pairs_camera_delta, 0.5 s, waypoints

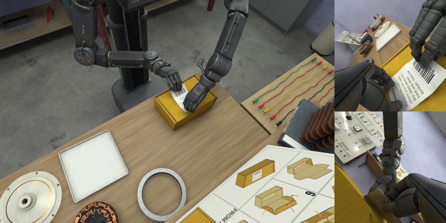R 49 -99 829, 41 91 9, 45 -11 -88, 0, tips 13 36 104, 18 45 105, 4 44 105, -11 41 101, -23 41 92. L 101 -33 810, -4 51 86, 75 -56 37, 28, tips 13 -19 104, 18 -60 105, 3 -60 105, -10 -60 102, -23 -62 92. Base. Camera 778, 6 -48 -88

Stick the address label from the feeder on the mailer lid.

R: position x=+0 y=+1 z=+0 thumb thumb_x=+0 thumb_y=+11 thumb_z=-4 index index_x=-1 index_y=-8 index_z=-3 middle middle_x=+0 middle_y=-6 middle_z=-3 ring ring_x=+0 ring_y=+0 ring_z=+0 little little_x=+0 little_y=+1 little_z=+0 | L: position x=+0 y=+2 z=+4 grip=-12 thumb thumb_x=+1 thumb_y=-10 thumb_z=-2 index index_x=+0 index_y=+5 index_z=-1 middle middle_x=+0 middle_y=+3 middle_z=+0 ring ring_x=+0 ring_y=+0 ring_z=+0 little little_x=+0 little_y=-1 little_z=+0 | base forward=+0 left=+0 turn_left=+0.0
